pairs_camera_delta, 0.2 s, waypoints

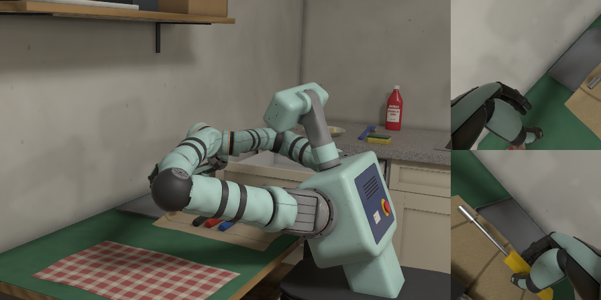R -82 141 1773, -4 98 20, -89 -13 44, 17, tips 13 23 104, 18 52 106, 3 54 105. L -165 110 1546, -18 94 28, 87 29 -40, 31, tips 12 -17 105, 18 -61 105, 3 -61 105. Base. Camera 1369, 3 -98 -20

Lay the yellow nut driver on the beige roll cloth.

R: position x=+16 y=+26 z=-3 rotation rx=-0.2 ry=+0.2 rz=-0.9 grip=-15 thumb thumb_x=+0 thumb_y=+9 thumb_z=-2 index index_x=+0 index_y=-6 index_z=-1 middle middle_x=+0 middle_y=-3 middle_z=-1 | L: position x=+0 y=+0 z=+0 grip=+1 thumb thumb_x=+0 thumb_y=+1 thumb_z=+0 index index_x=+0 index_y=-1 index_z=+0 middle middle_x=+0 middle_y=-1 middle_z=+0 | base forward=+0 left=+0 turn_left=+0.0
